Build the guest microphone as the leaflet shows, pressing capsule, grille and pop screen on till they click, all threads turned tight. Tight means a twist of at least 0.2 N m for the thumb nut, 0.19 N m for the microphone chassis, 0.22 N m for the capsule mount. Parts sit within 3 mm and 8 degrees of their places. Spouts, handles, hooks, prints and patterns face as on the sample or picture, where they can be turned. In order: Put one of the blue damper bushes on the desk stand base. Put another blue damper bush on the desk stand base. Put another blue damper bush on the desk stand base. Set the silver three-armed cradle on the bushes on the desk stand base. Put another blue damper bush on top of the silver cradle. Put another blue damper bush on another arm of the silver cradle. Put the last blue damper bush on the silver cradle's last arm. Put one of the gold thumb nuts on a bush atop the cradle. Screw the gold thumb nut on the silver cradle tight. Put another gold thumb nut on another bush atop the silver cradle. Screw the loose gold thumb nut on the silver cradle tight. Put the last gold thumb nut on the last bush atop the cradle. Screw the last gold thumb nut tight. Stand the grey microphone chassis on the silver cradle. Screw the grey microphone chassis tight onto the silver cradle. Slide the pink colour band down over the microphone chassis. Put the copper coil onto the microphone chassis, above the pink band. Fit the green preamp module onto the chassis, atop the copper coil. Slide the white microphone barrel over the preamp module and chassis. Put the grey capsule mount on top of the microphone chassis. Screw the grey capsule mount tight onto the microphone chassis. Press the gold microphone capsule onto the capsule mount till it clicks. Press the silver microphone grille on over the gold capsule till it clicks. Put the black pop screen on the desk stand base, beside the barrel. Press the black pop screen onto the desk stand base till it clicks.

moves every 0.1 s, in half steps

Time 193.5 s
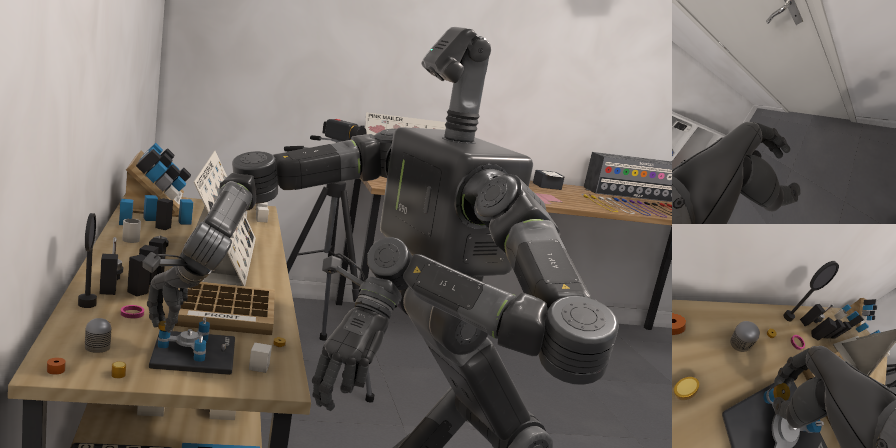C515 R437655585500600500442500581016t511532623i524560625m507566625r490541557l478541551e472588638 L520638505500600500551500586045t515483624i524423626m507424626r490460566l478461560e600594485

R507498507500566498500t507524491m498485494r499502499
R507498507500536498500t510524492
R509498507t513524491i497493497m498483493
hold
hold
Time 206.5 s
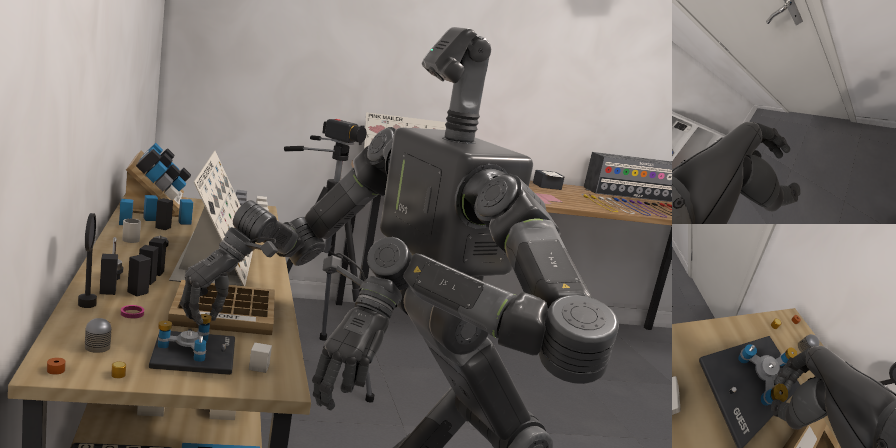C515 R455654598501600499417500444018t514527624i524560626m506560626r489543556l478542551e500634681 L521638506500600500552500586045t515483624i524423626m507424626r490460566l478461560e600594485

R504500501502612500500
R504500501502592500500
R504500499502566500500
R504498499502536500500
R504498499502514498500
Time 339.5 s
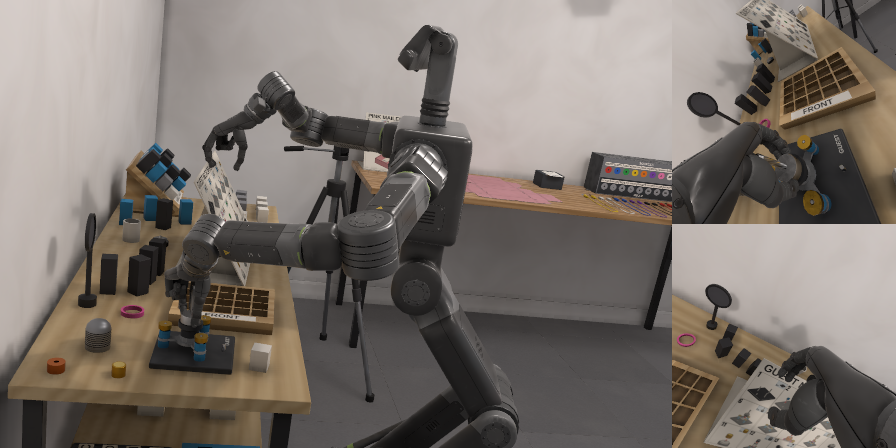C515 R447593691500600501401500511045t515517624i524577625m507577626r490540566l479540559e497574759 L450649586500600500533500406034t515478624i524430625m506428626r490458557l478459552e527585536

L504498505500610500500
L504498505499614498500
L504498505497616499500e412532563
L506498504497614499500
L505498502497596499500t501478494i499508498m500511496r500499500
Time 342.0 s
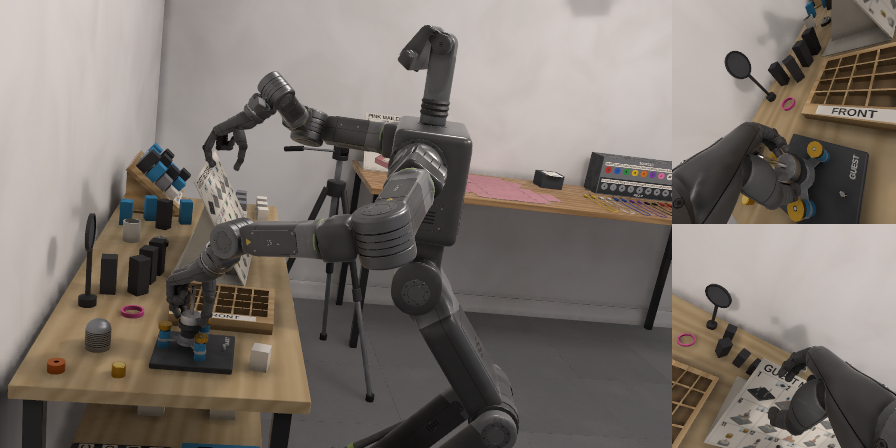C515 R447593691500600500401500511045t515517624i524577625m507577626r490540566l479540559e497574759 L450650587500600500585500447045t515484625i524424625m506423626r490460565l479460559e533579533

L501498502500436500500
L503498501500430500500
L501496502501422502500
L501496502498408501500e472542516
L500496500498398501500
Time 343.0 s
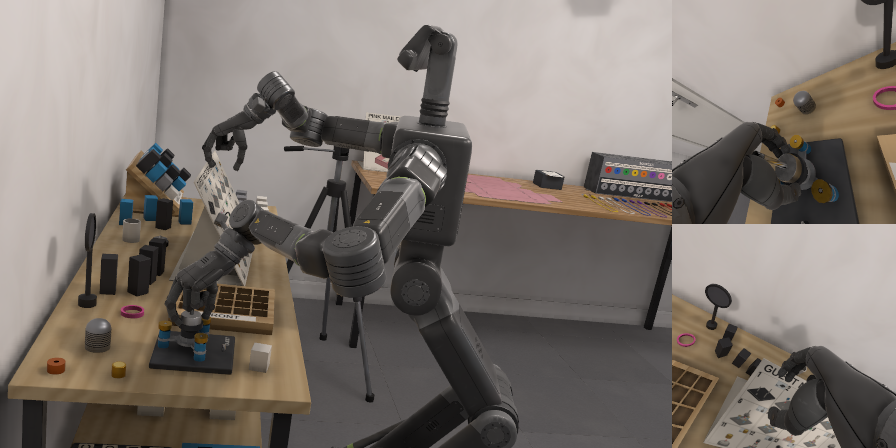C515 R447593691500600500401500511045t515517624i524577625m507577626r490540566l479540559e496574758 L450649586500600500584501555045t515484625i524424625m506423626r490460566l479460559e523595540

hold
L501498502500494500500t500497500i500502500m500503500
L501498502500490500500t500494500i500505500m500506500
L501498502500492500500i500505500
Lt500494499i500505500m500506499
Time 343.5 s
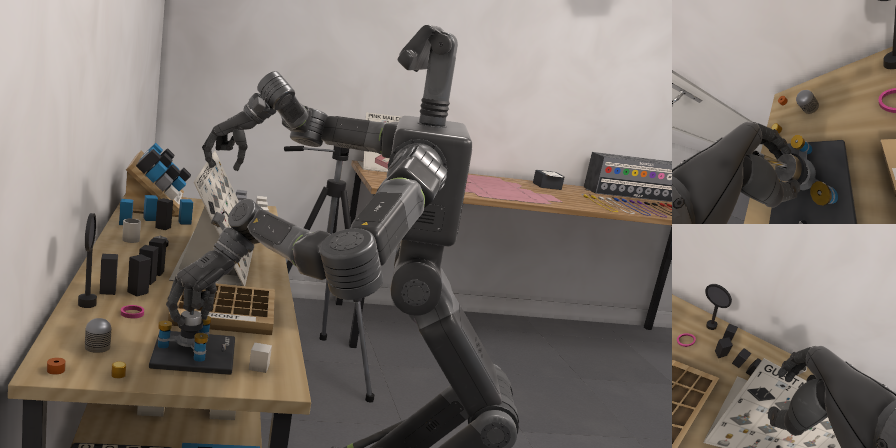C515 R447593691500600500401500511045t515517624i524577625m507577626r490540566l479540559e496574758 L450649586500600500581500559037t515480625i524428625m506427626r490460566l479460559e522596541

Li500502500m500503499
L503498501500504500500t501487497i499505499m500507498r500500498l500500498
L503498501500522500500t501479495i499508498m500511496r500500497
L503498503500546500500t501478494i499509498m500512496l501500497
L503498503499578498500t501477494i499510498m500513496r500500497
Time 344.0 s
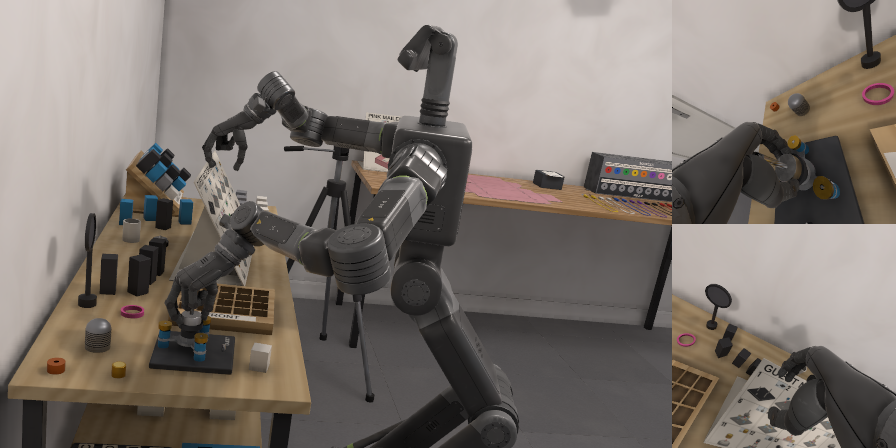C515 R447593691500600500401500511045t515517624i524577625m507577626r490540566l479540559e496574758 L450649586500600500589501546035t516478624i524429625m506427626r490460563l479460557e525593539

L503498503501598497500t501478494r500500497l501499498
L503498503502598499500r500500497l500500498
L503500503502588499500r500500497l500500498
L503500503500578500500
L503498503500570500500r500499497l500499498
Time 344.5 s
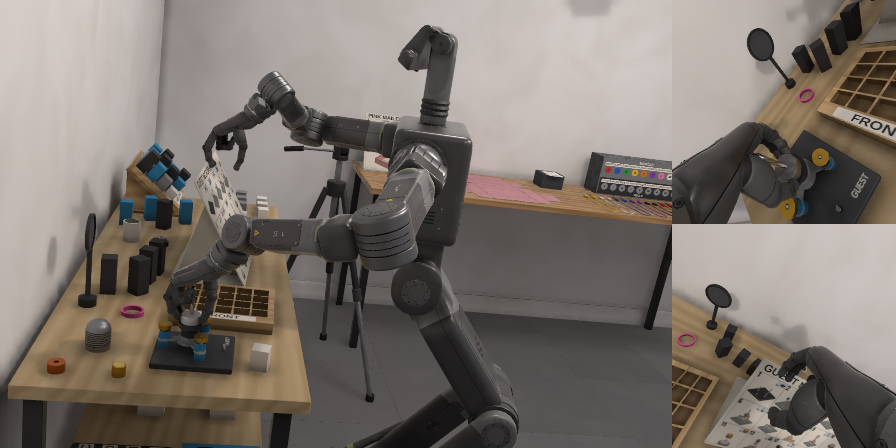C515 R447593691500600500401500511045t515517624i524577625m507577626r490540566l479540559e497574759 L450649586500600499593500462034t515478624i524430625m506427626r491460559l479460554e533579533

L503498503502566499500
L502498504502564499500
L502498504500568500500r499499499l500499498
L502498504500574500500
L503498503500584500500
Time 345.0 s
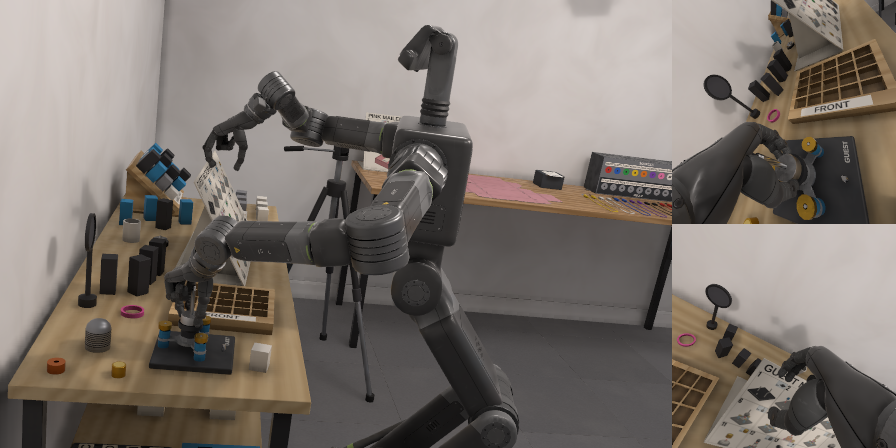C515 R447593691500600500401500511045t515517624i524577625m507577626r490540566l479540559e497574759 L450649586500600500554500416034t515478624i524430625m506427626r490459557l478458551e530582534

L503498503500598500500t503478495r500498499e445546530
L504498505498608501500
L504498505498614501500
L504498505498614501500
L503498503497614499500
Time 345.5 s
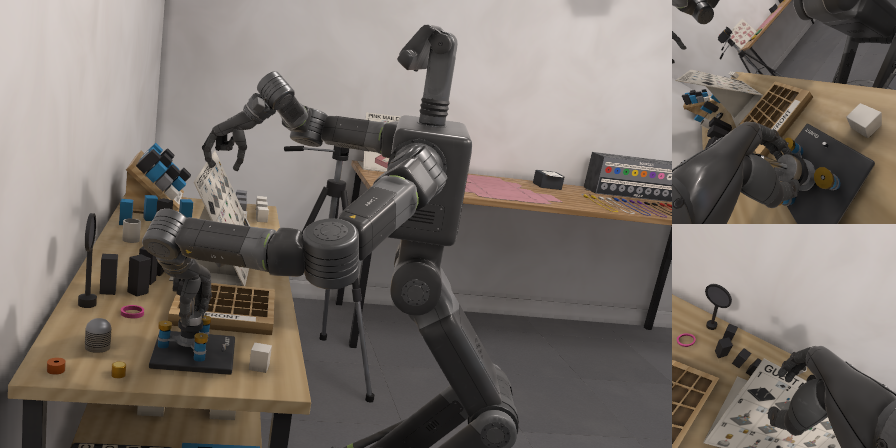C515 R447593691500600501401500511045t515517624i524577625m507577626r490540566l479540559e497573759 L450650587499600501462500407033t516479625i524430625m506430625r490457556l478458551e513594545

L503498503497598499500t502478494i499508498m499509497
L503498503497576499500t501479495i499507498m499508497e447504544
L505498502500546500500t500479495
L505498502500520500500
Lt499477494i499508498
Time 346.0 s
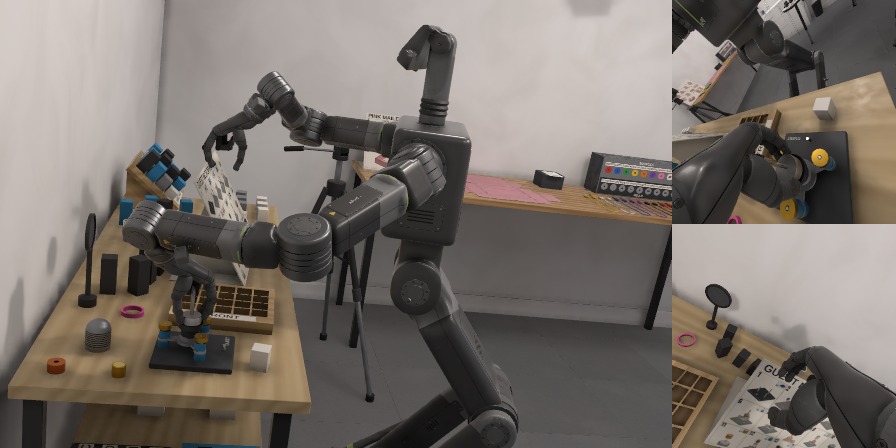C515 R447593691500600500401500511045t515517624i524577625m507577626r490540566l479540559e497573759 L451650587500600501424501435033t517479625i523430625m506431625r490457556l478458551e502595554

Lt499476494
L503498503498500501500t499479494
L504498505498496501500t500490498i500503499m500503499
L504498505498490501500t501500500i500499500m500501500
L503498503498474501500t501501500m500499500
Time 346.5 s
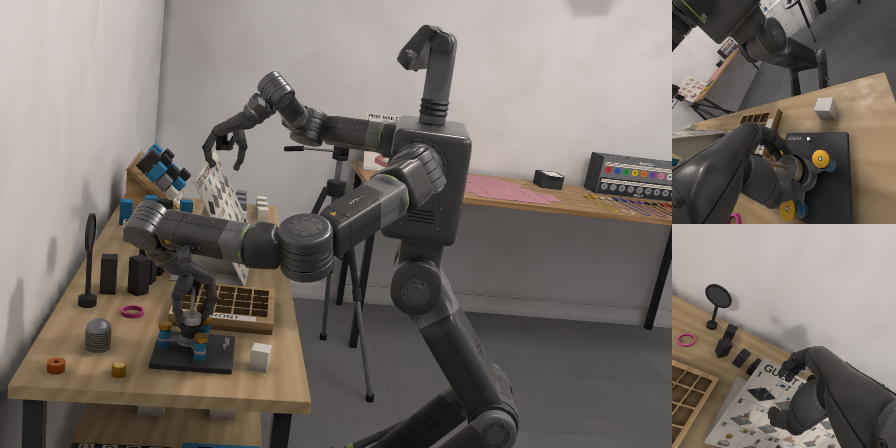C515 R447593691500600500401500511045t515517624i524577625m507577626r490540566l479540559e497573759 L451649587500600501427500432036t517482625i523430625m506430625r490457556l478458551e503595554

L503498501498458501500t501501500i500498500m500498500
L502500499498434501500i500497500m500497500
L502500499500410500500t501502500i500496500m500495500e561484448
L502498499500396500500t500502500i500496500m500495500r500502504l500501504
L502496499500392500500t499501499i500497500r500501503l500501503
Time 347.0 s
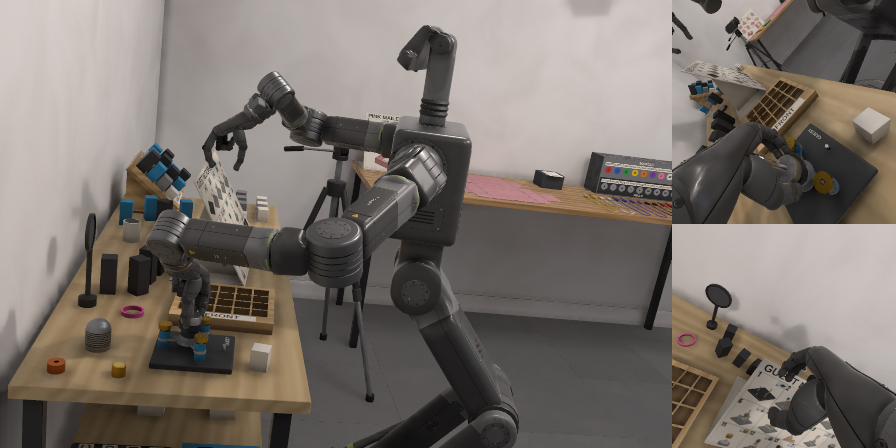C515 R447593691500600500401500511045t515517624i524577625m507577626r490540566l479540559e496574759 L451650587500600500488500401045t517484625i523425625m506424625r490458558l478459553e515593544

L503496501500394500500t498500499m501498500r500502506l501502505
L500498500499394503500t498499500r500501504l500500503
L500498500499402503500r500500504l500500503
L501496502501414502500r500500502l500500502
L501496502501426502500r500500502
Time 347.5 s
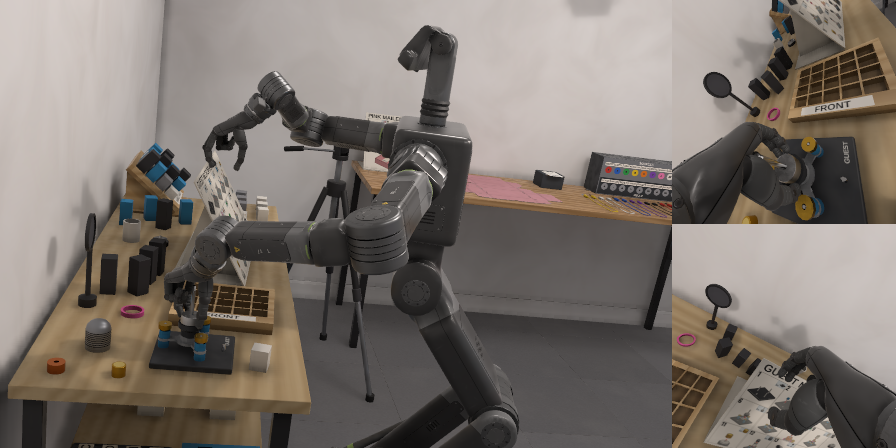C515 R447593691500600500401500511045t515517624i524577625m507577626r490540566l479540559e497574759 L450650587501600500567499426045t515484625i523424625m507423625r490459564l478460558e530582534

L502496504501434502500r500500502l500500501
L502496504501438502500r500500502l500500501
L503496501500440500500r500501501
L503498501500436500500
L501498502500430500500l501501501
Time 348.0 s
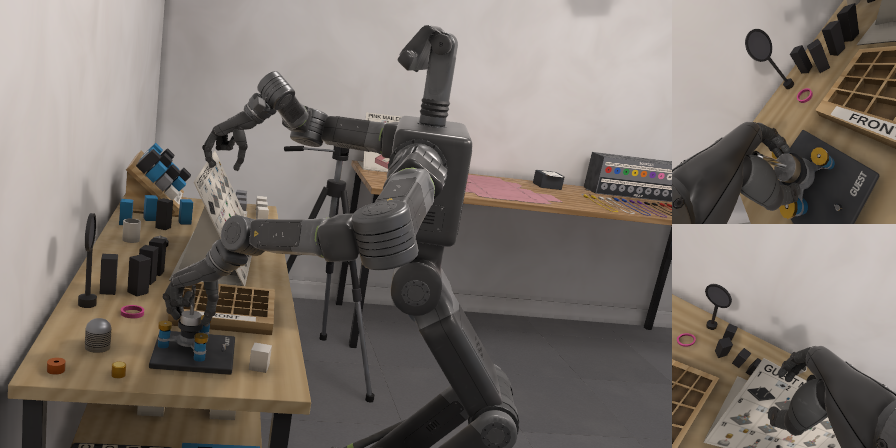C515 R447593691500600500401500511045t515517624i524577625m507577626r490540566l479540559e496574759 L451650586500600500594499467045t515484625i523424625m507423625r490460566l478460559e533579533

L501498502500418500500
L500496500498406501500
L498496501499414503500e464550522
L501496502501430502500
L500496500500456500500
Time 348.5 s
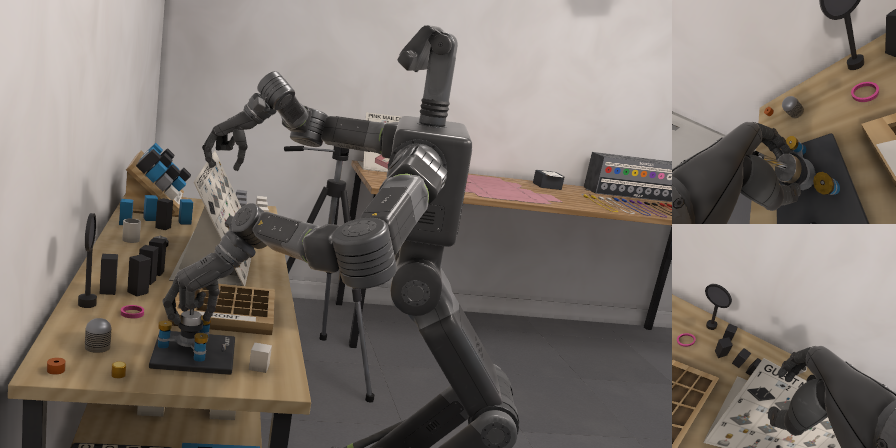C515 R447593691500600500401500511045t515517624i524577625m507577626r490540566l479540559e496574758 L450650586499600500593500536045t515484625i523424625m507423625r490460566l479461560e527589537

L503498501
hold
hold
L503498501500494500500t500499500m500501500
L501498502500490500500t500495500i500504500m500505500
L501496502500492500500t500495500
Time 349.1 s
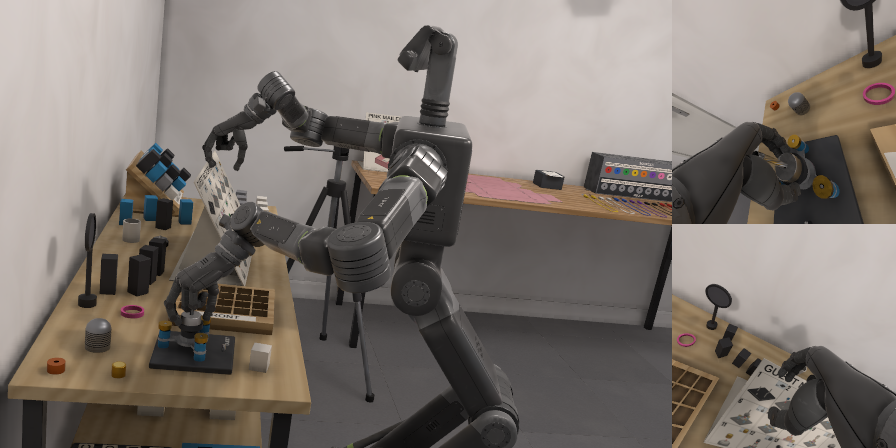C515 R447593691500600500401500511045t515517624i524577625m507577626r490540566l479540559e496574758 L450650586500600500588500548042t515482625i523425625m507425625r490460566l479461560e524592538

L501496502t500495500i500504500m500505500
Lt500495500i500504500m499500500
L503498503498504501500t500501500
L503498503498522501500t501494499i500501500m500503499
L501498502500546500500t501485497i499506499m500508498r500499498l500500498
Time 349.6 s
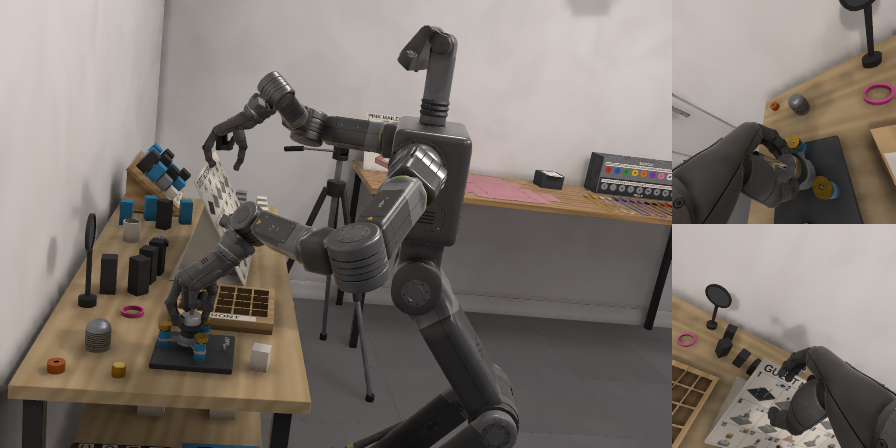C515 R447593691500600500401500511045t515517624i524577625m507577626r490540566l479540559e496574758 L450650586500600500590501544036t515479625i524428625m506427625r490460566l479461560e525591538

L503498501502576499500t501481495i499508498m500510497r500500497
L503498501500596500500r500500497l501500497
L503498503500594500500t501480494i499509498m500509497r500500497
L503498503500582500500t501476493i499511497m500511496r500500497l501499497
L502498504502574499500i499512497m500512496r500500497
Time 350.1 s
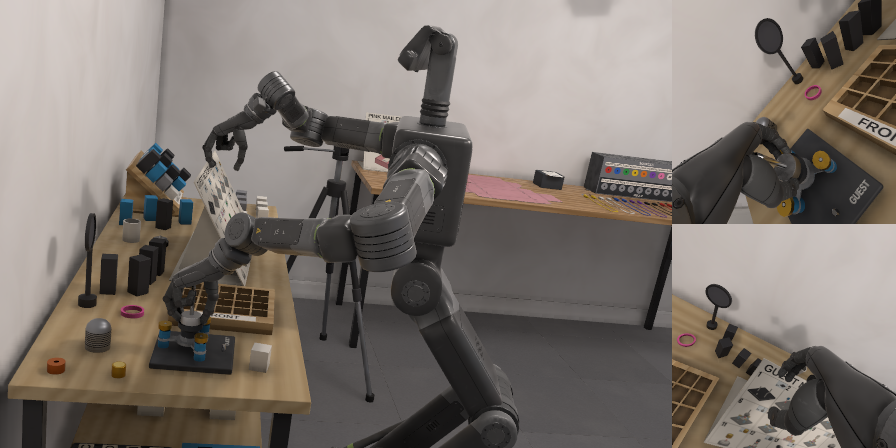C515 R447593691500600500401500511045t515517624i524577625m507577626r490540566l479540559e496574758 L451650586500600499596499472033t516477624i523429625m506428625r490460561l479461556e533579533

L502498504500568500500r500500497l500500498
L502498504500566500500t501476493r500500497l500500498
L502498504500566500500
L502498504500572500500
L502496504501580502500i499511498m500511497r499499499l500499499
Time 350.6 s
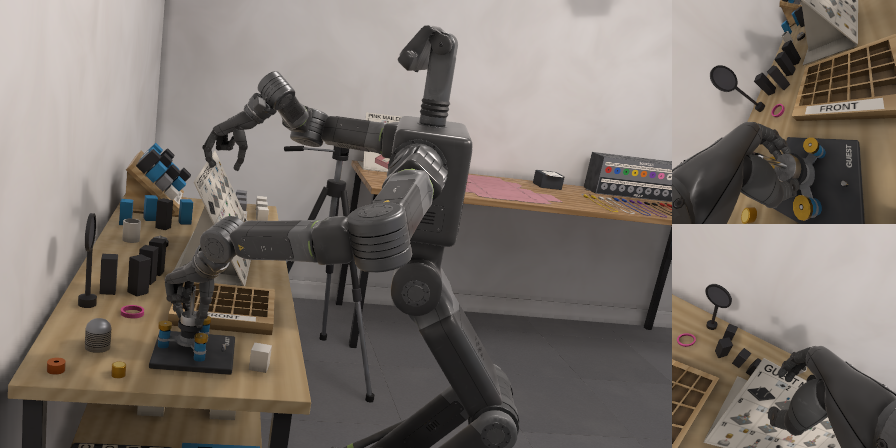C515 R447593691500600500401500511045t515517624i524577625m507577626r490540566l479540559e497574759 L450650586500600499569499427033t516477624i524429625m506429624r491460558l479460553e531581534

L502498504501594502500
L502498506500604500500
L504498505500612500500r500499499l500499499e421548549
L504498505500616500500
L504498505499616498500
